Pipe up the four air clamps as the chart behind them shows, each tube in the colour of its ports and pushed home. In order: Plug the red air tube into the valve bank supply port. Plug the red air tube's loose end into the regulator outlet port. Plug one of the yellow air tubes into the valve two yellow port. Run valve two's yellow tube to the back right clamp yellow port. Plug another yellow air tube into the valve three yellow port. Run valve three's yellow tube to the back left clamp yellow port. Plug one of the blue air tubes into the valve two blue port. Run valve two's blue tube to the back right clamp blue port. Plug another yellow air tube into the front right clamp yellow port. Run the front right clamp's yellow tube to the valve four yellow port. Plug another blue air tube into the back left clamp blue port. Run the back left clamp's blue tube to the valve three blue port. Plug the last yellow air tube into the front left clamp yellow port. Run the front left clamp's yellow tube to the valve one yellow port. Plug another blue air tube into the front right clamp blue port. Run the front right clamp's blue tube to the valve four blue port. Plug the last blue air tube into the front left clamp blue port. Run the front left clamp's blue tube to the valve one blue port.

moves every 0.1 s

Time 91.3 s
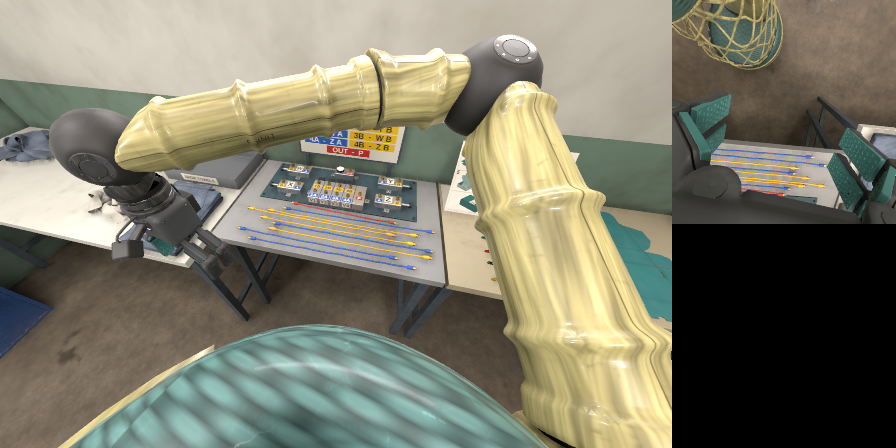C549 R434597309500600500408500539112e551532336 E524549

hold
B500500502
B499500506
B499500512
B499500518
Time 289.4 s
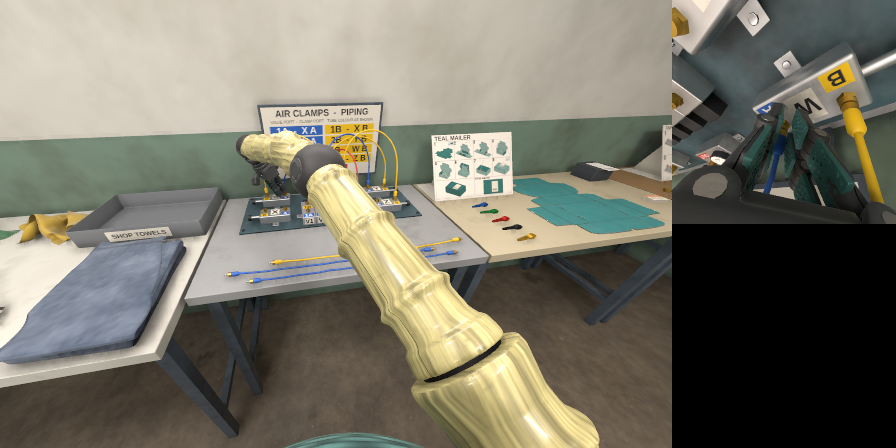C534 R436613476529590533424501565013e491548362 E482534

R500511501
R500505500
R500499500
R499498500
hold
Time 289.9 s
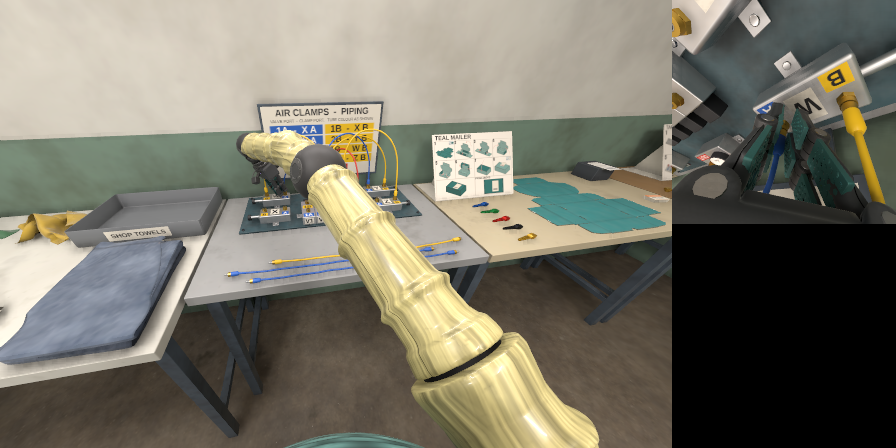C535 R436612475529591531424502565013e492548362 E482534

hold
hold
hold
R499498500500500501514
hold
hold
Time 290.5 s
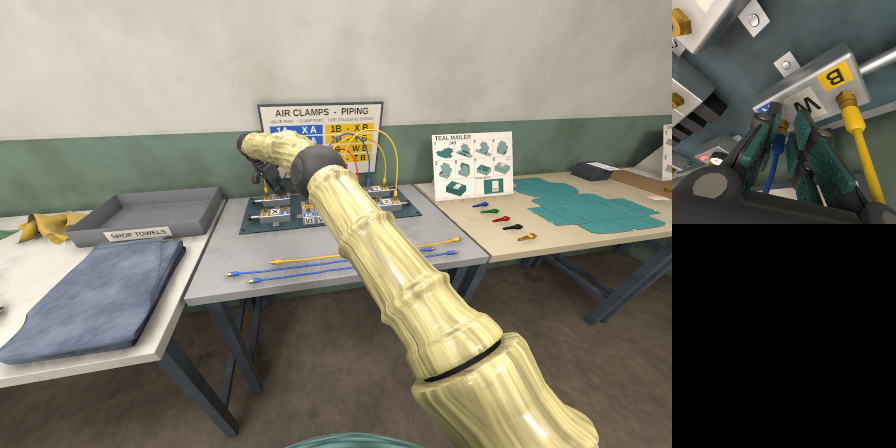C535 R436612476528591531424501565026e492548362 E482534

hold
hold
hold
R493488492500499500500
R486475483500498500500
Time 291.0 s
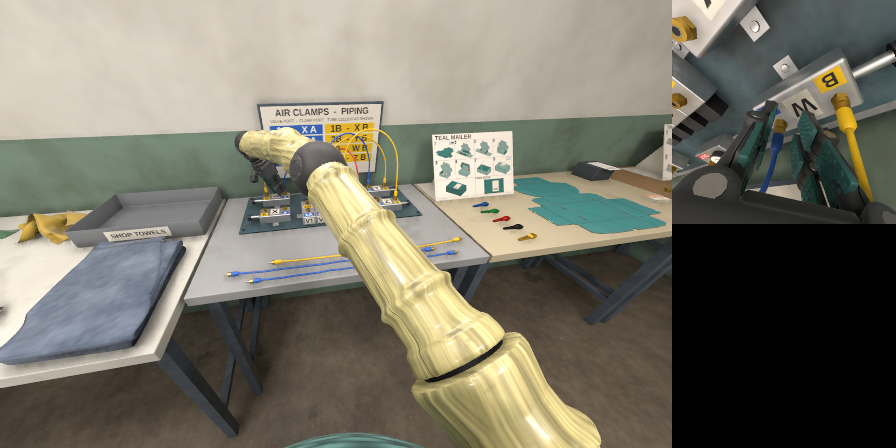C535 R434609473528591531424502564027e492546361 E482534

R478466474499497499500
R474468469497496499500
R472476464493494499500e494481488
R475481458489492500500
R485487452487491499500
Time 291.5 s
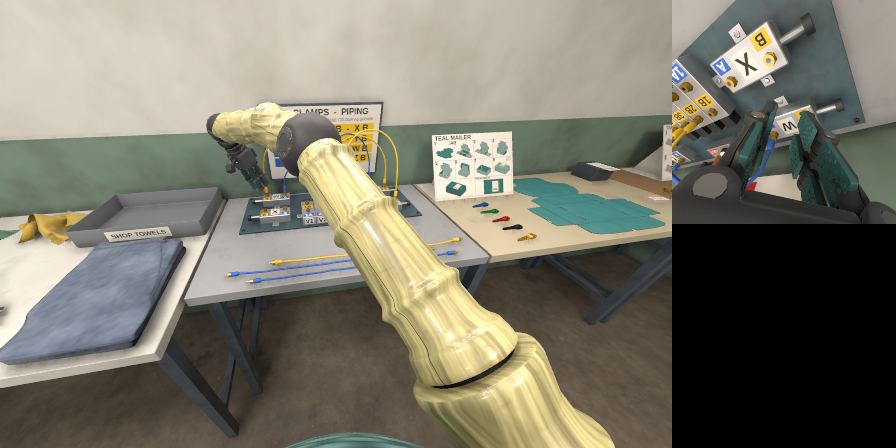C535 R421595453526594523417509555027e489533354 E482534

R496491449485490499500
R505494447485489499500
R511496447485489499500e529467495
R514496448484490499500e530473498
R517497452483490499500e529478499
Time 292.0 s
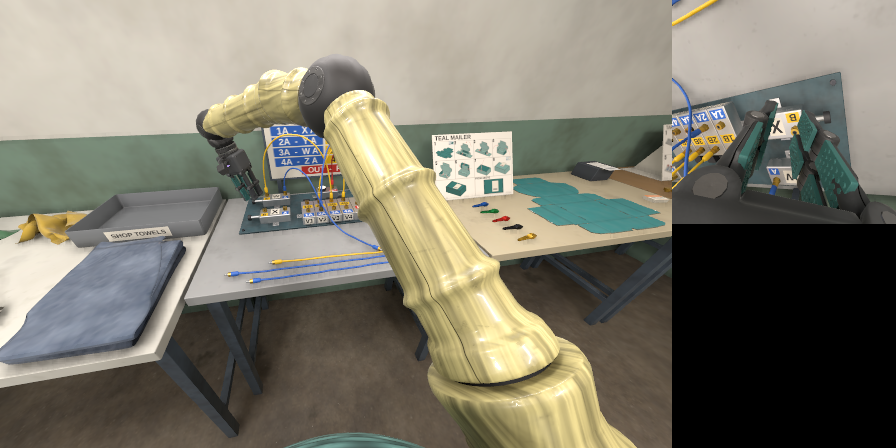C535 R425593425526596503408524532027e501514349 E482534

R526497464484489499500e531483503
R536497476484489499500e534490508
R544498489483489499500e537498513
R549499497483489499500e537503516
R550499500483489498500e535506515
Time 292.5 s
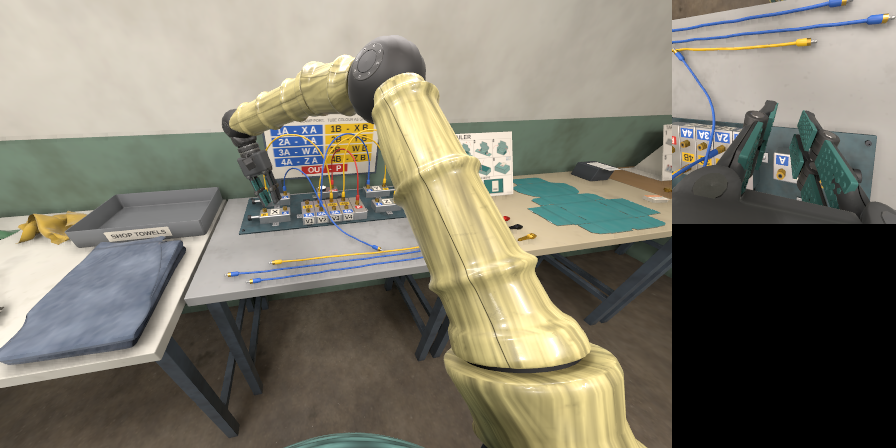C535 R447591417530594482405531504027e520508353 E482534

R551498500484489498500e534506514
R551500500484489498500e533507512
R551501499484488498500e532508511
R550505496484488498500e531508510
R548508494484489499500e530508509
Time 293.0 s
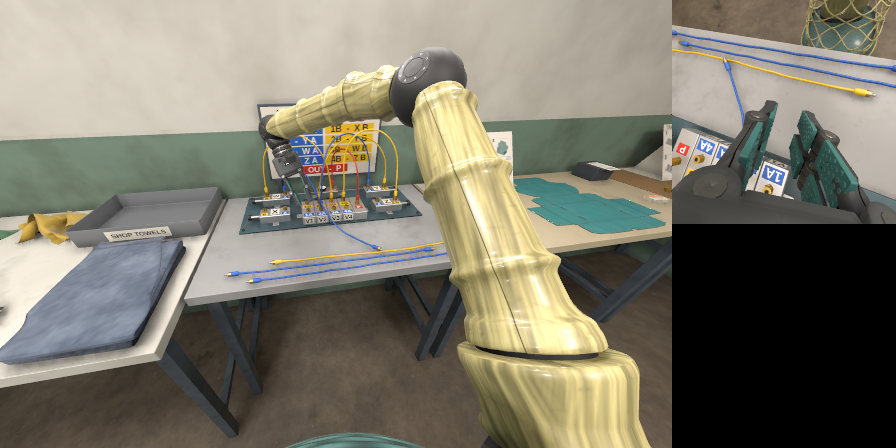C535 R474592416539585464409531474027e538511360 E482534

R547511492484489498500e522503504
R547512491484489498500e514497499
R546512490485489498500e505491495
R546512490485488498500e499489492
R546513491484488498500e496491493
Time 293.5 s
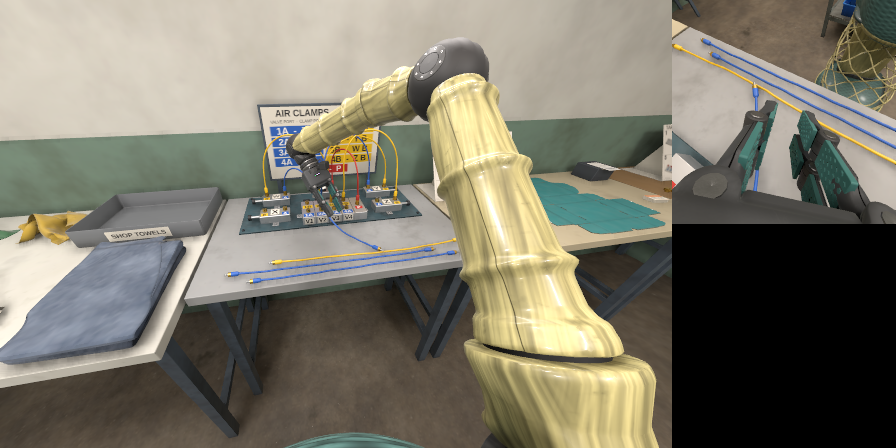C535 R499598411551571451418523447027e545509359 E482534

R546513491484489499500e491490492
R547514491485489499500e484488490
R545513490485488498500e486492493
R541517490486489498500e485498497
R537523491487490499500e492504502
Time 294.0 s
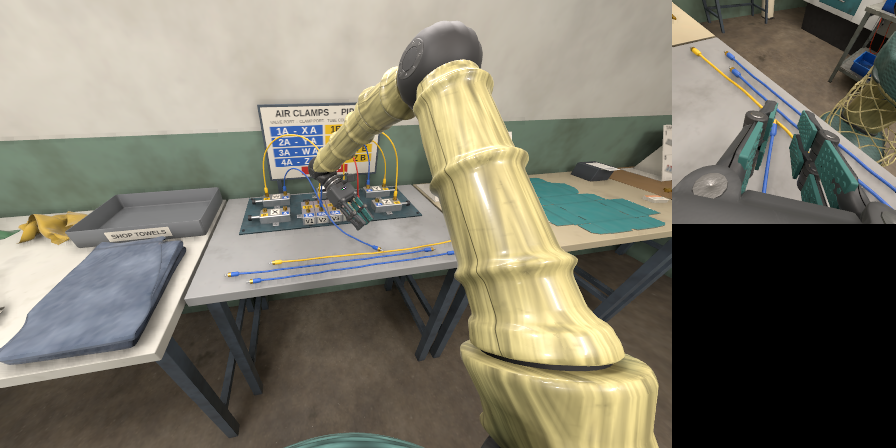C535 R523607406563555445431507428027e539504355 E482534

R527529491489491499500e499512509
R518531492492493499500e501516512
R509520496496496499500
hold
hold
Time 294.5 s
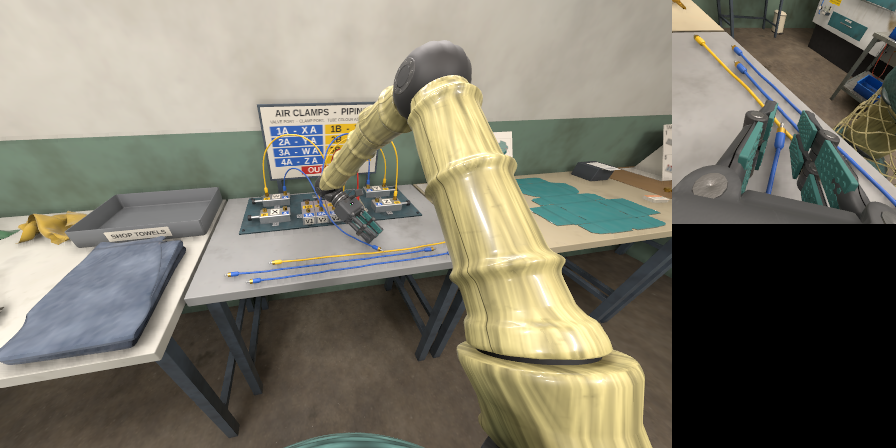C535 R529617404569548446438501422027e538509359 E482534

hold
R500501500
R500501500
hold
R500500500
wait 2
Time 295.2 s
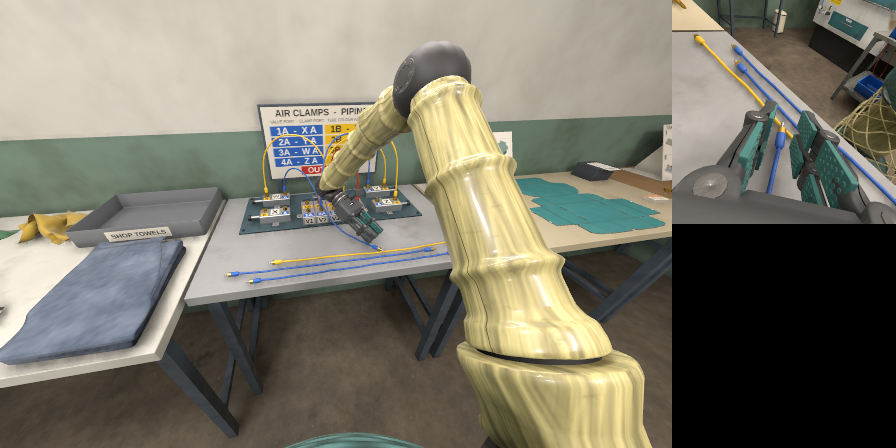C535 R529617404569549446438501422027e538509359 E482534

R497508500500500500486
R494515500499499500500
R494515500
R497511500
hold
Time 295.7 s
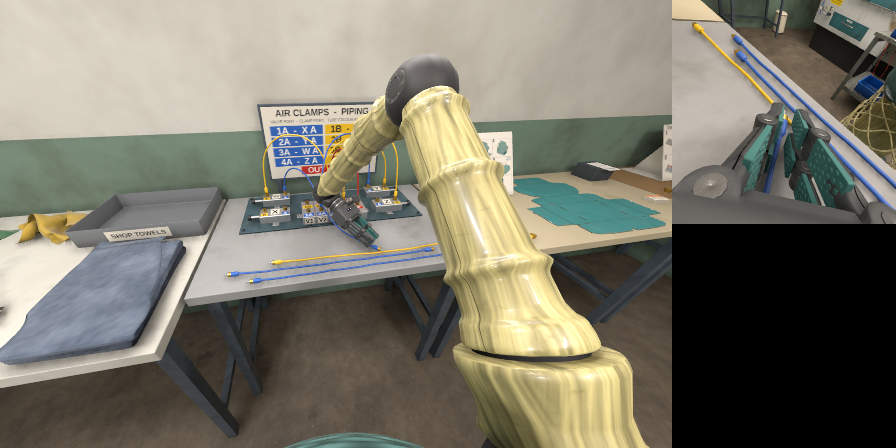C535 R528623404569548446438500421013e536513361 E482534

R500501500500500501508
R500500500
hold
hold
R501500499
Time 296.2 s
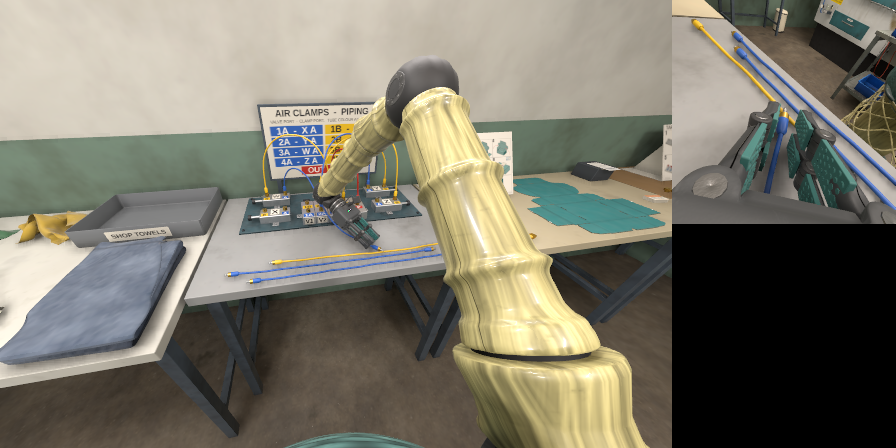C535 R528624404569548446438499421021e536514361 E482534

R509500492
R516500486
R512500489
R504500496
hold
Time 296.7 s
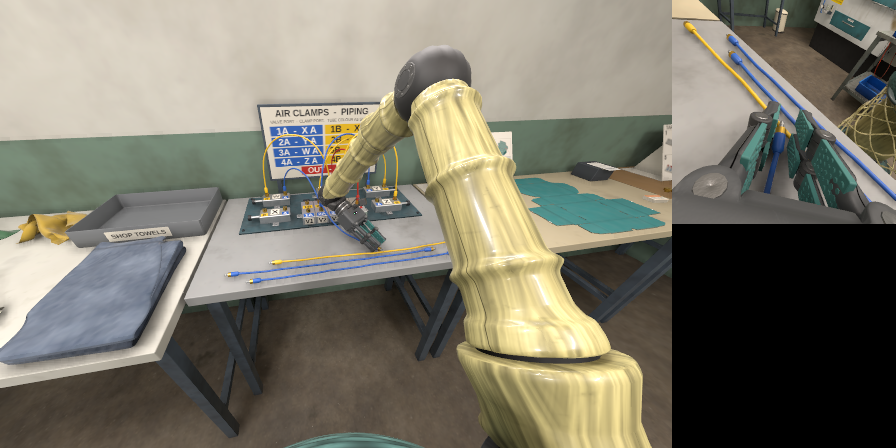C535 R533624400569548446438499421021e539511360 E482534

hold
R499500500500500500479
hold
hold
hold
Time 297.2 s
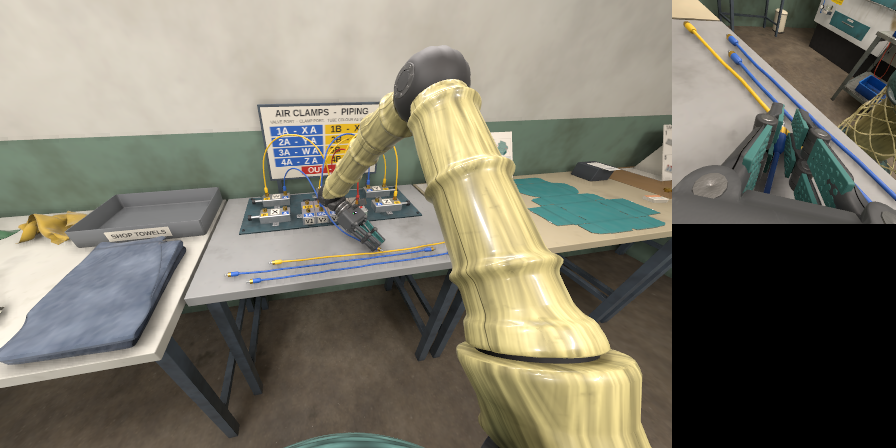C535 R532624400569548446438499421013e539511360 E482534

R500493500501500501500e506495497
R501480500503500503500e512485490
R501472499506500506500e520475483
R501473498509500511500
R502477499511501514500
